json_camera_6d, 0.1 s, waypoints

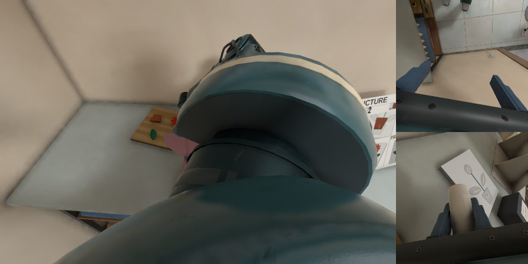R 126 -48 781, 82 35 45, 52 -14 -84, 33. L -390 161 47, 0 67 74, -41 68 -61, 110. Base. Head -66 48. Camera 625, 0 -67 -74
{"right": {"position": [0.126, -0.048, 0.781], "rotation": [0.229, -0.928, 0.293, 0.520, -0.138, -0.843], "gripper": 0.033}, "left": {"position": [-0.390, 0.161, 0.047], "rotation": [0.914, 0.303, -0.271, -0.407, 0.679, -0.611], "gripper": 0.110}, "base": [0.000, 0.000, 0.000], "head": [-1.151, 0.837]}

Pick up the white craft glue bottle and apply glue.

{"right": {"position": [0.126, -0.048, 0.781], "rotation": [0.231, -0.929, 0.290, 0.517, -0.136, -0.845], "gripper": 0.027}, "left": {"position": [-0.390, 0.162, 0.047], "rotation": [0.914, 0.303, -0.272, -0.406, 0.679, -0.611], "gripper": 0.110}, "base": [0.000, -0.001, 0.000], "head": [-1.149, 0.837]}
